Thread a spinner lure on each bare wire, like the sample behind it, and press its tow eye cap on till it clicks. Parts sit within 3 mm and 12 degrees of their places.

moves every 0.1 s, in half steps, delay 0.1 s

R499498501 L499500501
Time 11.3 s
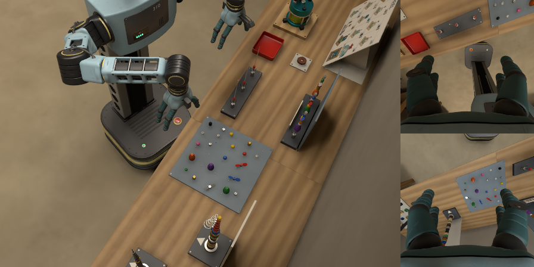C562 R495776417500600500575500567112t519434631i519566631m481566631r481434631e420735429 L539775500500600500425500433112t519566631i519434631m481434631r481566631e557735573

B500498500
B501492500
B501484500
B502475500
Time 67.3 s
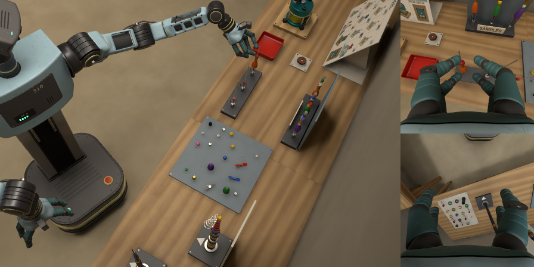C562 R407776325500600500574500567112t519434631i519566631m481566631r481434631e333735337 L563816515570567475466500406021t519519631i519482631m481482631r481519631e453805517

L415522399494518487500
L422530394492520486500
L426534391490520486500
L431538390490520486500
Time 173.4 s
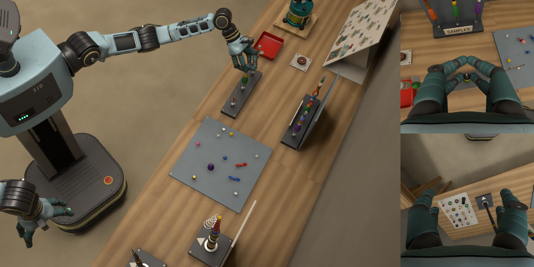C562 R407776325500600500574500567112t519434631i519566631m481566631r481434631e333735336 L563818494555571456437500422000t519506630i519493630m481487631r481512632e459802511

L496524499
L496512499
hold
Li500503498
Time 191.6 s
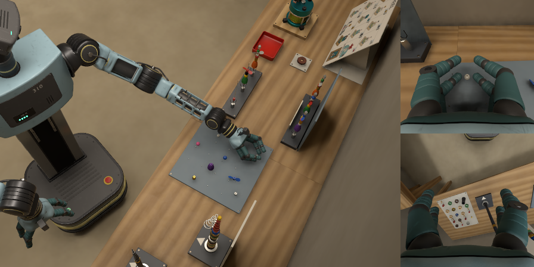C562 R407776325500600500574500567112t519434631i519566631m481566631r481434631e333734337 L573856419579537451447500415021t519519631i519482631m481482631r481519631e462817478

hold
Lt500495500i500505500m500505500r500495500
hold
Lt500495500
Lt500495500i500505500m500505500r500495500
Lt500495500i500505500m500505500r500495500
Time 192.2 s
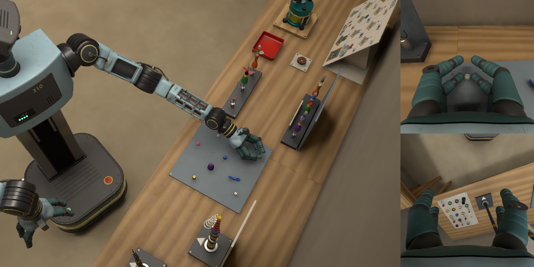C562 R407776325500600500574500567112t519434631i519566631m481566631r481434631e333734337 L573856419579538451447500415011t519513631i519486631m481486631r481514631e462817478

Lt500495500m500505500r500495500
Lt500495500i500505500m500499500r500501500
Lt500495500i500505500m500499500r500501500
L496494499i500505500
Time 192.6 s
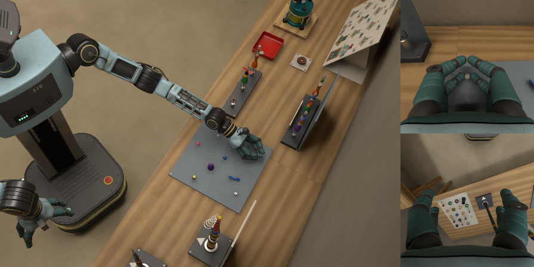C562 R407776325500600500574500567112t519434631i519566631m481566631r481434631e333734337 L573856419579538451447500415000t519507631i519492631m481488632r481513632e462817478

L496484499t500498499i500502499m500506498r500494498
L496464501t500497498i500504498m500507498r500493498e500500510
L495440503m500507498r500493498
L494412511500502500500i500504498m500506498
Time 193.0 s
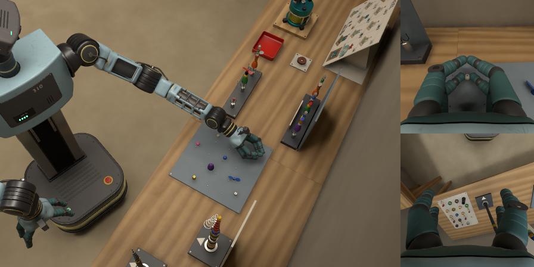C562 R407776325500600500574500567112t519434631i519566631m481566631r481434631e333734337 L573853419578538451447500415000t519506631i519493631m481489631r481512631e462818479

L490388523
L487376540500504500500
L482374556500504500500
L475380571500506500500
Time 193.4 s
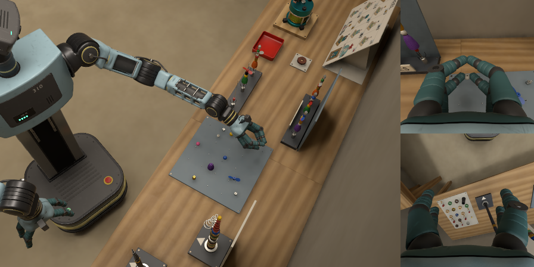C562 R407776325500600500574500567112t519434631i519566631m481566631r481434631e333734337 L572835423578538450446500416000t519506631i519493631m481489631r481512631e461817486

L470390584498506500500
L466400595498506498500
L465410603500506498500
L465420612500506498500
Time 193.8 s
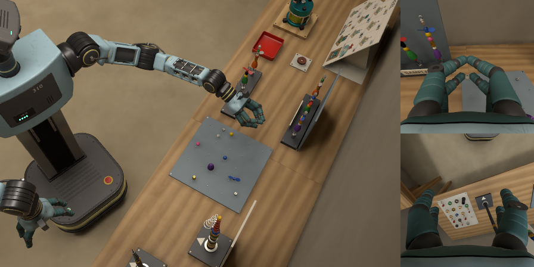C562 R407776325500600500574500567112t519434631i519566631m481566631r481434631e333735337 L567817437577537448444500417000t519506631i519493631m481489631r481512631e459812500

L464430617500506500500
L465440624500506500500
L464450628500506500500
L466458632500506500500t500498499i500503498
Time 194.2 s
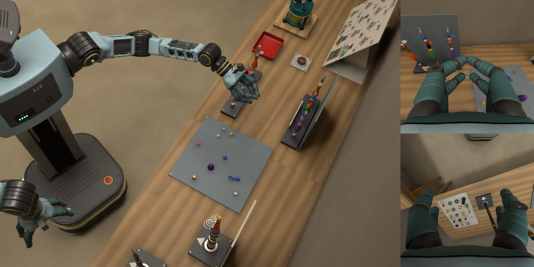C562 R407776325500600500574500567112t519434631i519566631m481566631r481434631e333735337 L562806457575538445441500419000t519506631i519493631m481489631r481512631e453809513

L469466637500506500500
L473474639e471500523
L476484640500504500500e478498520
L485492629e487494516
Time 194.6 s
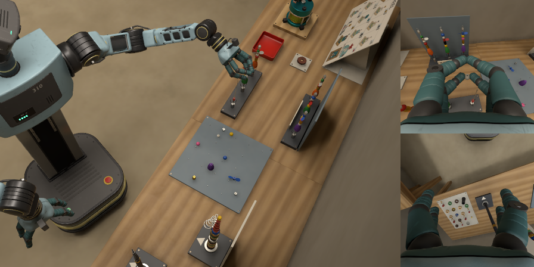C562 R407776325500600500574500567112t519434631i519566631m481566631r481434631e333735337 L557801479573538443438500421000t519506631i519493630m481489631r481512631e447810518

L494502609e498492510
L503508582
L507510552500500500500
L507508528
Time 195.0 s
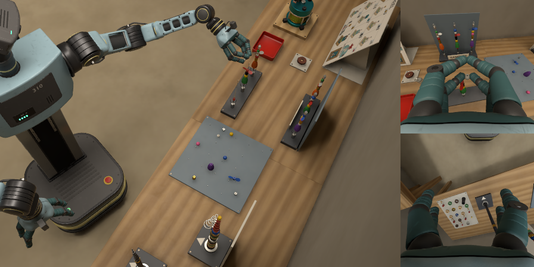C562 R407776325500600500574500567112t519434631i519566631m481566631r481434631e333735337 L556801497572538442437500422000t519506631i519492630m481489631r481512631e445809520

hold
L499500504
hold
hold
L505498495
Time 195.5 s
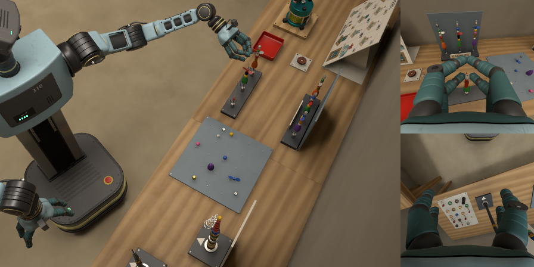C562 R407776325500600500574500567112t519434631i519566631m481566631r481434631e333735337 L557802499572538442437500422000t519506631i519492630m481489631r481512631e446808520

L512500490
L519500485
L519500485
L514500488
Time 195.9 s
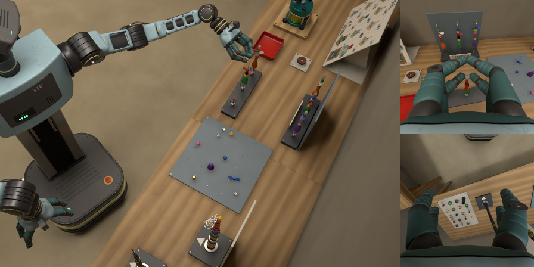C562 R407776325500600500574500567112t519434631i519566631m481566631r481434631e333735337 L559802497572538442437500422000t519506631i519492630m481489631r481512631e448807519

L508504491
L501504494
L498504498
L498504500
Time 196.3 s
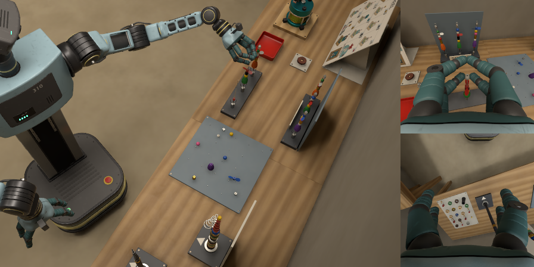C562 R407776325500600500574500567112t519434631i519566631m481566631r481434631e333735337 L561803496572538442437500422000t519506631i519492630m481489631r481512631e449806518

L498506500
L498508500t500499499
L496508501
hold
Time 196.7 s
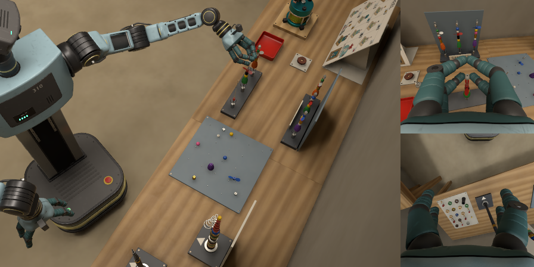C562 R407776325500600500574500567112t519434631i519566631m481566631r481434631e333735337 L561805496572538442437500422000t519506631i519493630m481489631r481512631e449807518

L496502501t500498499
hold
hold
hold
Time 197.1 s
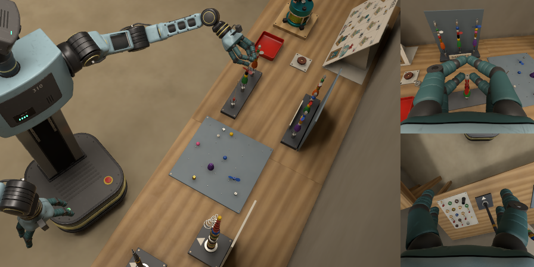C562 R407776325500600500574500567112t519434631i519566631m481566631r481434631e333735337 L561805496572538442437500422000t519506630i519493630m481489631r481512631e449807518

L498506500
L498518500
L498534500
L496542499
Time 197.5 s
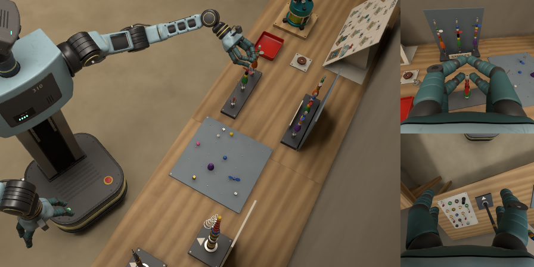C562 R407776325500600500574500567112t519434631i519566631m481566631r481434631e333735337 L561807496572538442437500422000t519506630i519493630m481489631r481512631e449808518

L496540499
L496530501
L498516502
hold
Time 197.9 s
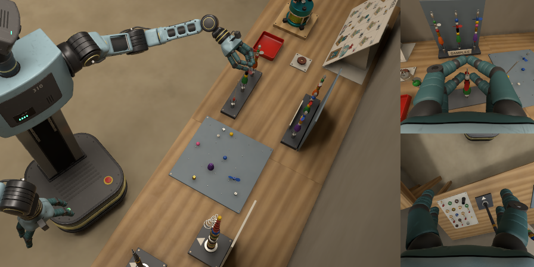C562 R407776325500600500574500567112t519434631i519566631m481566631r481434631e333735337 L561814496572538442437500422000t519506630i519493630m481489631r481512631e448810517

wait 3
Lt500499500i500502499m500505498r500496498
Lt500505500i500496500m500499499r500501499
Lt500512501i500489501m500493500r500507500
Lt500513501i500487501m500491500r500508500
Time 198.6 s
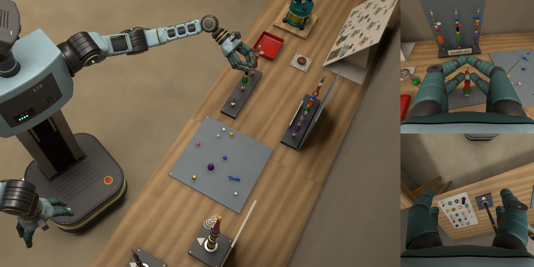C562 R407776325500600500574500567112t519434631i519566631m481566631r481434631e333735337 L561814496572538442437500422000t519507631i519492630m481488631r481513631e448810516

Lm500492500r500507500
Li500495500
Lm500498500
hold
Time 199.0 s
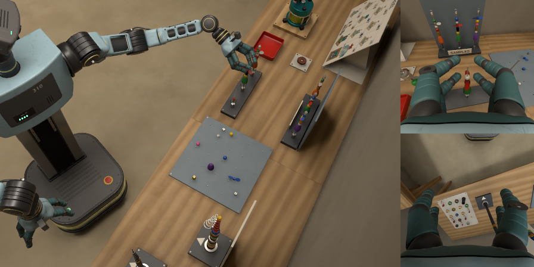C562 R407776325500600500574500567112t519434631i519566631m481566631r481434631e333735337 L561814496572538442437500422024t519520632i519480631m481480631r481520631e448810516

L496490499
L496478499
L496456499
L498432500
L492424478500504500500e510472514
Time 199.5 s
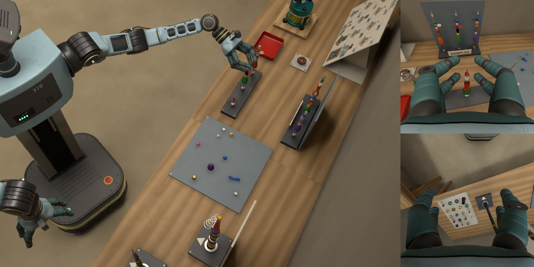C562 R407776325500600500574500567112t519434631i519566631m481566631r481434631e333735337 L561810496572538442437500422024t519520632i519480631m481479631r481521631e448809517

L483432440502508500500
L473454404504516503500
L469476380503526505500
L466494372505534507500
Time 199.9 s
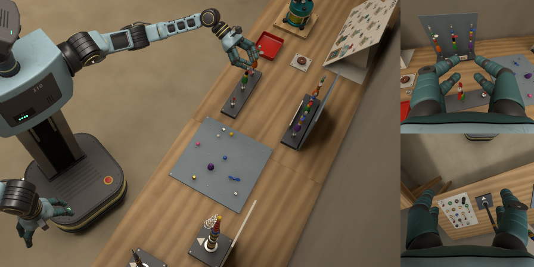C562 R407776325500600500574500567112t519434631i519566631m481566631r481434631e333735337 L559801488570539440435500424024t519520632i519480631m481479631r481521631e449806519

L466506372505538507500
L466514372507540505500
L466522372507540505500e531476487
L466530374507540505500
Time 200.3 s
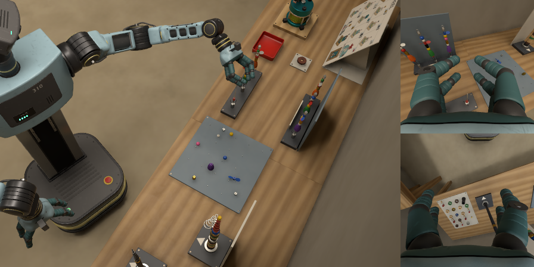C562 R408776325500600500574500567112t519434631i519566631m481566631r481434631e333735337 L554801467555543429421500439024t519520632i519480631m481479631r481521631e453804517

L468538376508540503500
L467546380508540503500
L468556384509538504500
L471566391509538504500
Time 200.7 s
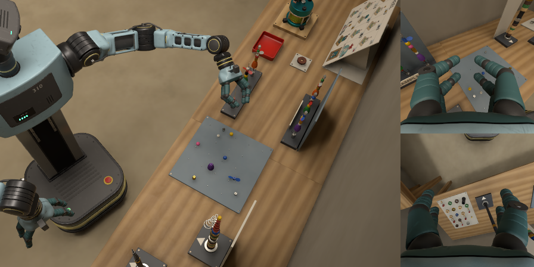C562 R407776325500600500574500567112t519434631i519566631m481566631r481434631e333735337 L548809443535549420408500460024t519520632i519480631m481479631r481521631e460800512

L472576397509538504500
L474588406508538501500
L477598414508538501500
L481608427510538500500
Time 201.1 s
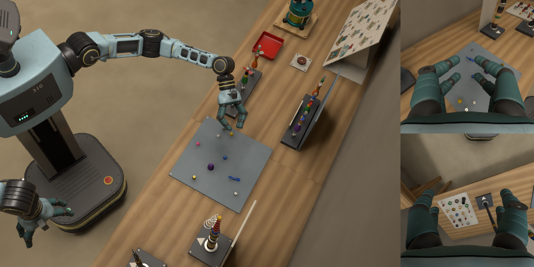C562 R407776325500600500574500567112t519434631i519566631m481566631r481434631e333735337 L544820427518554418402500478024t519520632i519480631m481479631r481521631e465800505

L484616440510538500500
L486612457508532499500
L487600471
L490576486
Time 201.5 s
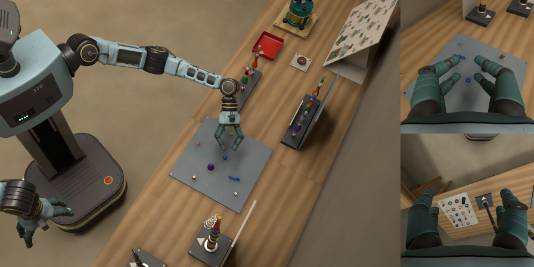C562 R408776325500600500574500567112t519434631i519566631m481566631r481434631e333735337 L542839417500558418400500500024t519520632i519480631m481479631r481521631e470804489

L495552495502502498500
L496528499
L498512500
hold
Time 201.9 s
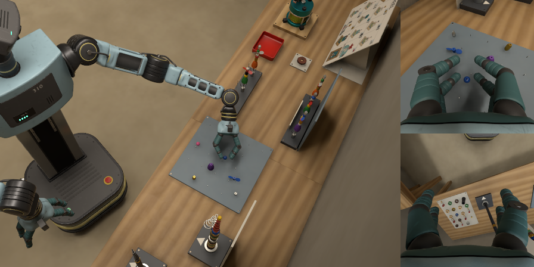C562 R407776325500600500574500567112t519434631i519566631m481566631r481434631e332735337 L541850415497558419400500504024t519520632i519480631m481479631r481521631e470806482

hold
hold
L496502501
L496508501
L496516501
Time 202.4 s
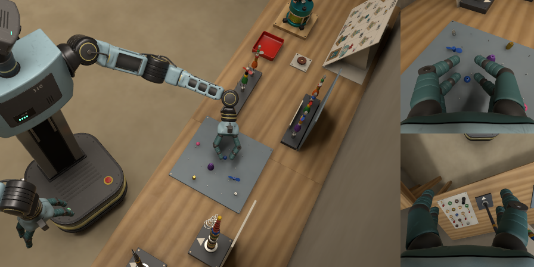C562 R407776325500600500574500567112t519434631i519566631m481566631r481434631e333735337 L541851415497559419400500504024t519520632i519480631m481479631r481521631e470806482

L496520501
L496520501
L498514502
L498508500
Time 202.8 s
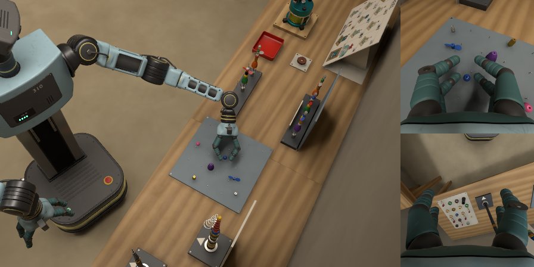C562 R407776325500600500574500567112t519434631i519566631m481566631r481434631e333735337 L541854415497559419400500504024t519520632i519480631m481479631r481521631e470807480

hold
hold
hold
L496498501t500494500i500505500m500505500r500495500
hold
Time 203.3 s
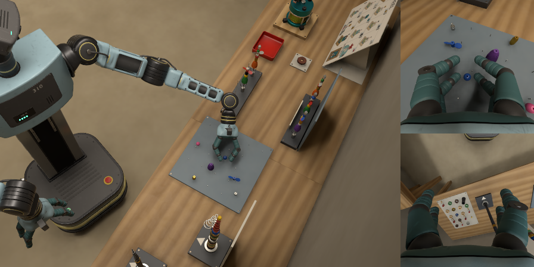C562 R407776325500600500574500567112t519434631i519566631m481566631r481434631e333735337 L541856415497559419400500504024t519520632i519480631m481479631r481521631e470807479

Lt500494500i500505500m500505500r500495500
Lt500494500i500505500m500506500r500495500
Lt500494500i500505500m500506500r500495500
Lt500494500i500505500m500506500r500495500
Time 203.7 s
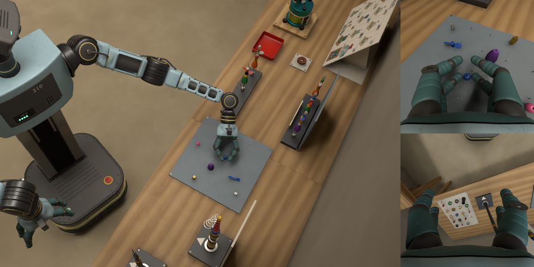C562 R407776325500600500574500567112t519434631i519566631m481566631r481434631e333735337 L541856415497559419400500504012t519513632i519485631m481484631r481516631e470807479

Lt500494499i500505500m500501499r500499500
Li500505500m500501499r500500499
L496496499i500505500r500500499
L496488499t500498500i500505500
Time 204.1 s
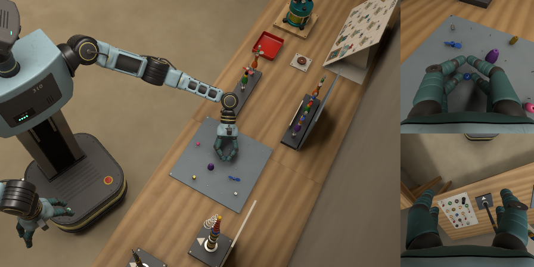C562 R407776325500600500574500567112t519434631i519566631m481566631r481434631e333735337 L541856415497559419400500504000t519506631i519491631m481486631r481514631e470807479

L496476501t500498499i500504498m500505498r500495499
L497454504t500497498i500504497m500506498r500493498
L499432506500498500500m500506498r500494498
L501406516500488500500i500504498
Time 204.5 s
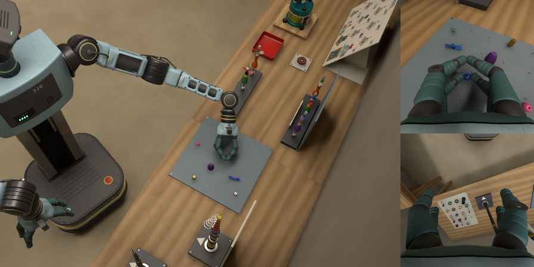C562 R408776325500600500574500567112t519434631i519566631m481566631r481434631e333735337 L541853415497559419400500504000t519505631i519492631m481486631r481514631e470807481

L501386527500478500500
L502378543500470500500e486470599
L504378558498466500500
L505386570498466500500
